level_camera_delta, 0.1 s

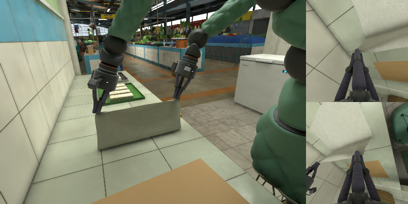R 91 238 650, -36 92 -15, 86 38 34, 4. L -213 239 530, -36 92 -14, 86 39 34, 3. Camera 1195, -2 37 93, 100 4 0

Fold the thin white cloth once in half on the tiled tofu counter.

R479514554498500505497 L479514554500500500497
